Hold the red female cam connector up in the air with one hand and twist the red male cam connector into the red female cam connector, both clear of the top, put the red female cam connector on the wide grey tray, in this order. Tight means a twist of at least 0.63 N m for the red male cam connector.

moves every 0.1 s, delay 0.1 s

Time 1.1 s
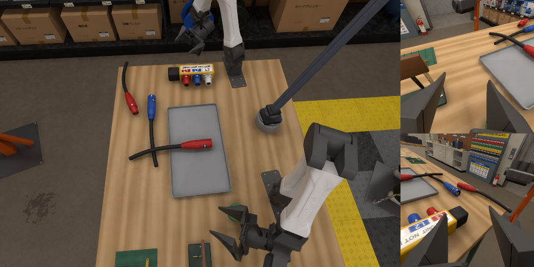C561 R480680458434516427427468560075 L516684281410535526538533586075

hold
R499499499502498500500 L498497502499502500500
R496498498504496499485 L496494506497505501485
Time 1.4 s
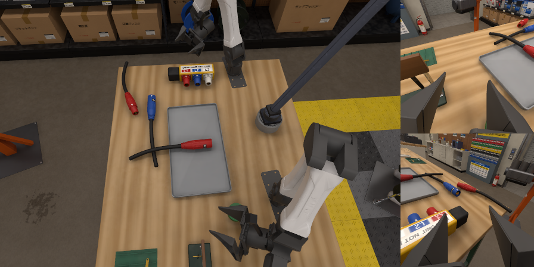C561 R480680457434516426426467559075 L516684282410535527539534586075

R490496494509492498500 L492488514492510501500
R484493490515486497500 L488483524486517501500
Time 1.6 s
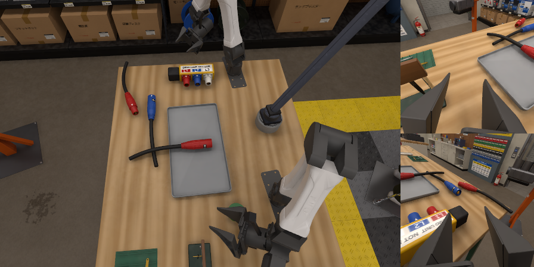C561 R479679457437519425424467556060 L515682283411535529541536584060

R477493486521483497500 L486482533480523501500
R472495482524482496500 L487487539478527500500
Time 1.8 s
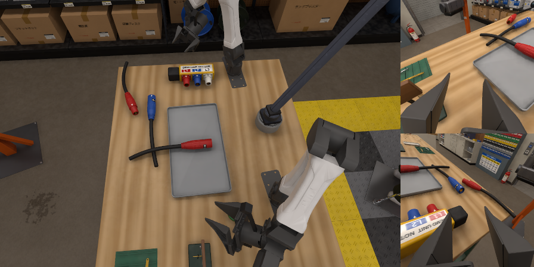C561 R476678455446529421417463543060 L512679288415538537551545573060

R470498478525484495500 L490494542477528499500
R469500477526486496500 L493502543476529498500
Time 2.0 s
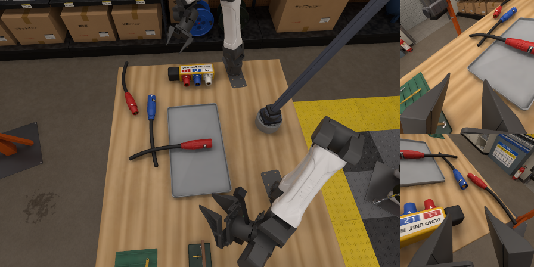C561 R471678451458544421412460525060 L510676297423544546563555555060

R468501475526488497500 L495506540475529499500
R466501474525491498500 L495508537476529499500
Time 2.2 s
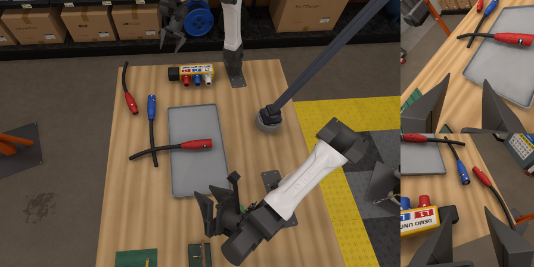C561 R465678446467559427409460509060 L508677305433553552572562531060

R465502471525493499500 L494509536476529500500
R466503469525494500500 L495510536477529501500
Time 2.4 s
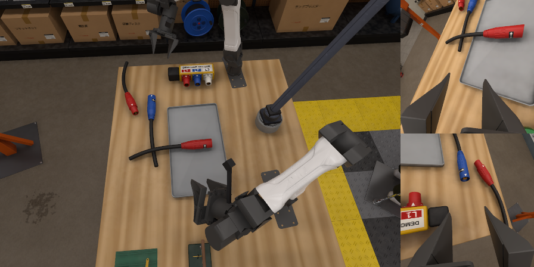C561 R457679439474574439408462493060 L506679314445564554576565500060

R467506465526495500500 L496511536477530501500
R469510462525497501500 L497513536477529500500
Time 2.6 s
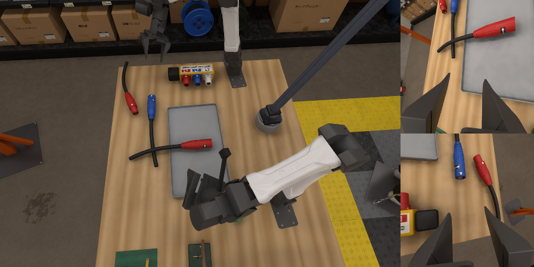C561 R451680433476584452409464482060 L504681321455572553572565474060

R472513460525498501500 L497513536476529502500
R474513458525499502500 L497513537476530503500
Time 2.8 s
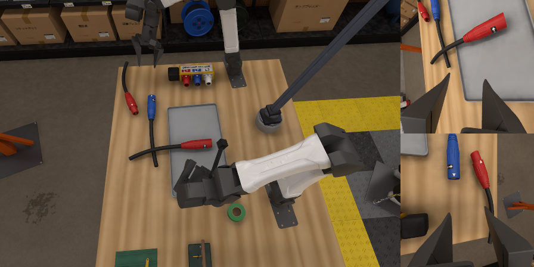C561 R446682427476590463409466476060 L503683327461577550566561457060

R476514458525500505500 L499513537476529502500
R478515459525500507500 L499513538476529503500
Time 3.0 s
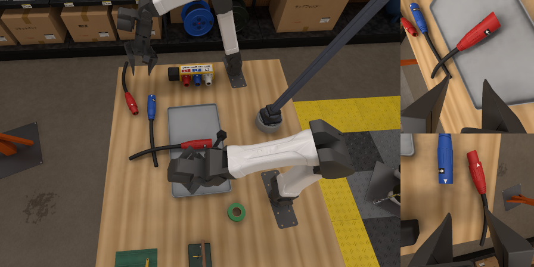C561 R441685419475594479410469470060 L502685334468584544553554435060

R481515461524500507500 L499512536476528504500
R483514462522500508500 L499512533477526505500
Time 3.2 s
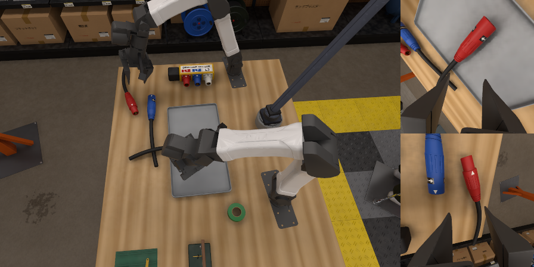C561 R436689409469595499412471463060 L500688344473591533534541415060

R488511467518500507500 L501511526481522504500
R493508476512500505500 L503508518486516502500
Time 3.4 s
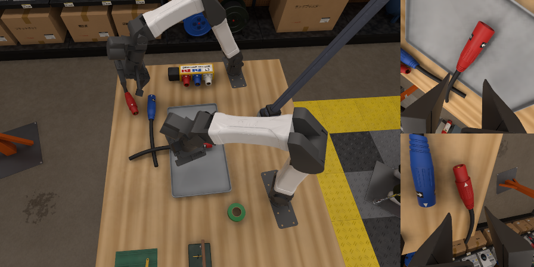C561 R434691404464593509413471460060 L499690349473593526523532408060

R497505485507500503500 L504505510492510501500
R498503493 L504503503496505500500
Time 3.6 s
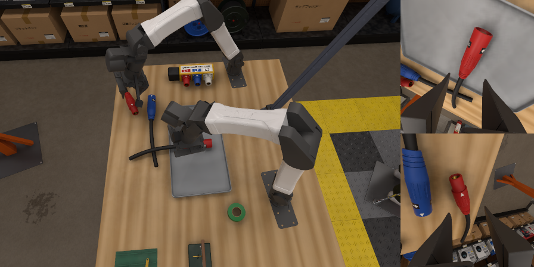C561 R433692399461591516414471458060 L499691353473594521513525404060

hold
hold
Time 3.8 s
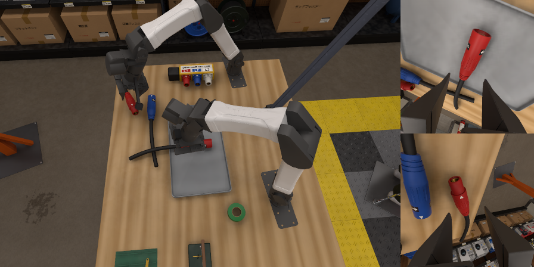C561 R432692398461591517414471458060 L499691353472594521513525404060

R500502501
R499508502 L508507498498505498500
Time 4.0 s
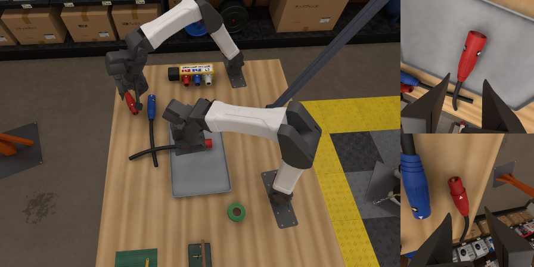C561 R432692399461591517414471458060 L499691353472594521513525404060

R499516503500500498487 L509513501499507500488
R498524505 L510520504500508501500
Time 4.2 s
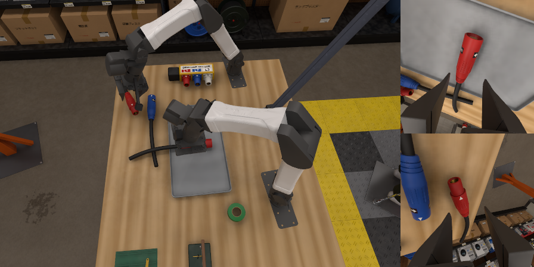C561 R432693399461591517414471458055 L500692353473594521511525404058

R497530507500501497500 L510523507501508502500
R496531507 L505523507501507502500
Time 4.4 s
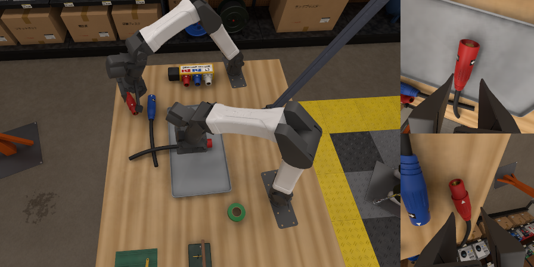C561 R432698400462591517414472458047 L502697354474594522507525403048

R495527505 L501521505501504502500
R495520502 L499517503
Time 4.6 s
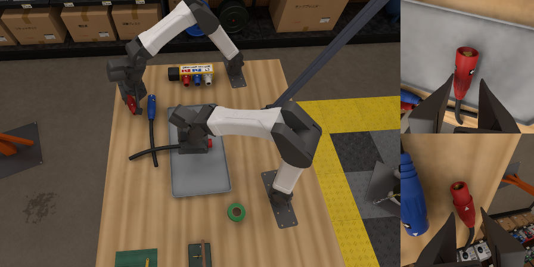C561 R430705401464592517413473459047 L503702356473593524502526403048

R497514501 L500513502
R499508500 L501510500
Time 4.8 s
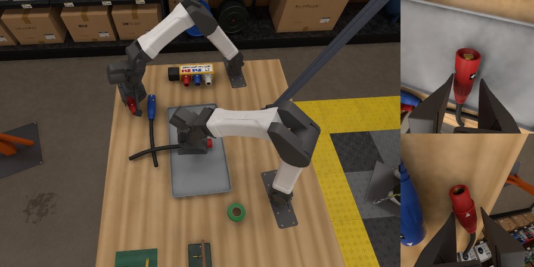C561 R430707401464592517413473459047 L502704356472593525502527404048

R500505501
R500504501
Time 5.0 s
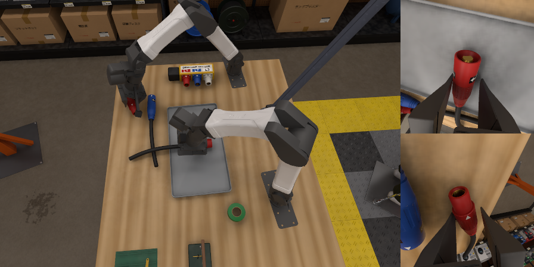C561 R429708401463591517413473459047 L502705356472593525502527404048

R501504500499500499460 L502503499500501499460
R501504500499500499460 L502503499500501499460
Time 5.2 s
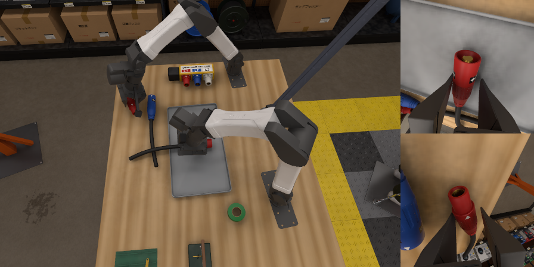C561 R429708401463592517413473459042 L502705357472592526502528404035

R501504500500500499460 L503503499498501499465
R500503500500500500490
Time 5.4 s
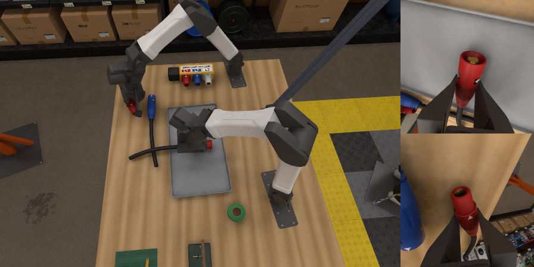C561 R430708401464592517413473459034 L502705357472592526501527404035

R500503501500500500490
R500503501500500500490 L502503497499500499500
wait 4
R500498500 L502499499
R499492500 L501494499499500500500
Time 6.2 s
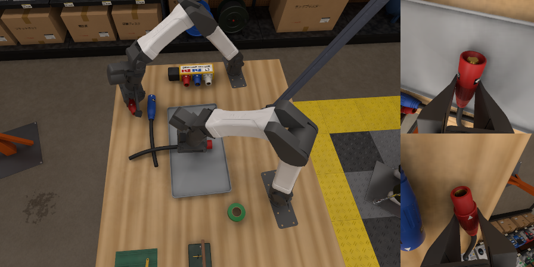C561 R430708401463592516413473459034 L502705357472592526501527404035

R497482502500500502500 L498484500500500501500
R494469498499499505500 L495473502502501504500
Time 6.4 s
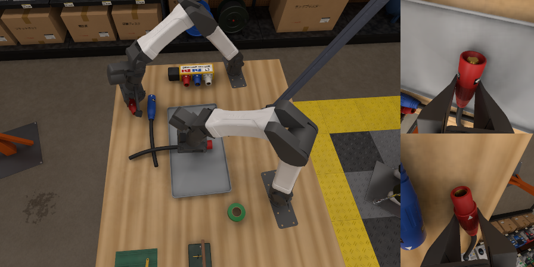C561 R430707402465592517413474459034 L502704356472593525502526404035

R493455495496498507500 L492462504503503509500
R493444493494497509500 L488455505503505515500
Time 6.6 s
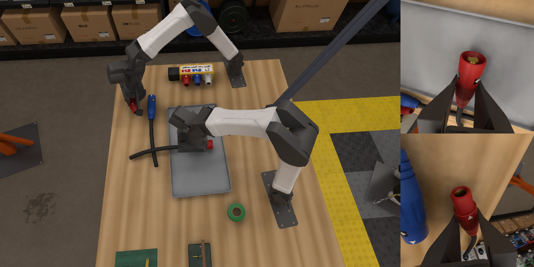C561 R431705402465592517413475457034 L502702356473593524502525403035

R496438488492493512500 L484452504503506522500
R498437487490490514500 L481452505502508528500
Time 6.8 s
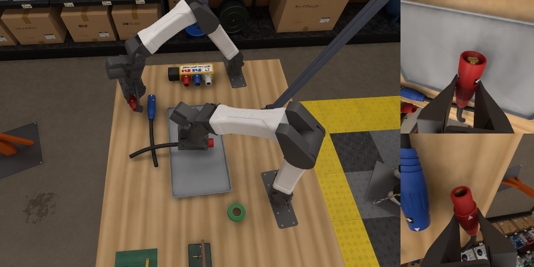C561 R432697400464592512415472456034 L502694355467591525496525403034

R504440484488488513500 L481453504502510531500
R509444482488487512500 L482453503501510532500
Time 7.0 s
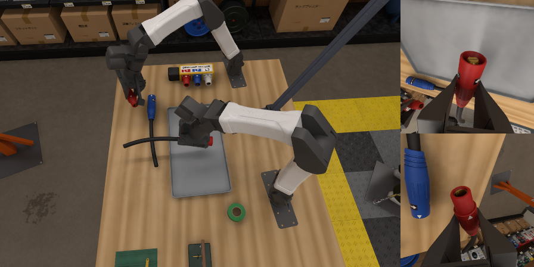C561 R434687398458591503420464451034 L500687355454585526486522403034

R512449481487487512500 L483451503501510533500
R514451480486486512500 L484448504501510534500
